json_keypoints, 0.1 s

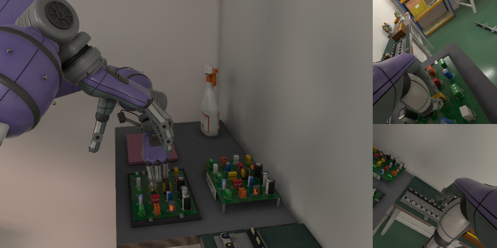R 459 -238 285, 0 0 -100, 100 0 0, 96, tips 15 -12 123, 21 106 124, 4 106 125, -13 107 122. L 507 40 38, 0 -4 -100, -6 100 -5, 0, tips 15 -35 124, 16 -55 125, 6 -44 63, -10 -42 56. Base. Camera 467 -822 546, 14 92 -37, 99 -15 -1
{"right": {"points": [458.7, -238.2, 404.9, 400.7, -238.2, 284.9, 516.7, -238.2, 284.9], "thumb": [14.9, -12.0, 123.1], "index": [21.1, 105.6, 124.2], "middle": [3.9, 106.3, 125.3], "ring": [-12.5, 106.7, 121.6]}, "left": {"points": [506.2, 45.1, 157.4, 506.1, 49.7, 37.1, 507.3, 29.8, 38.0], "thumb": [15.0, -35.5, 124.0], "index": [16.2, -55.0, 125.5], "middle": [6.2, -44.3, 63.4], "ring": [-9.8, -42.3, 55.7]}, "base": [0.0, 0.0, 0.000]}

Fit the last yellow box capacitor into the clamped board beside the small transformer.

{"right": {"points": [458.7, -238.0, 404.7, 400.7, -238.0, 284.7, 516.7, -238.0, 284.8]}, "left": {"points": [506.2, 45.2, 151.3, 506.2, 50.1, 31.0, 507.4, 29.6, 31.9], "thumb": [17.0, -51.6, 118.5], "index": [19.1, -38.1, 118.6], "middle": [6.1, -44.2, 63.1], "ring": [-9.8, -42.4, 55.6]}, "base": [0.2, 0.0, 0.000]}
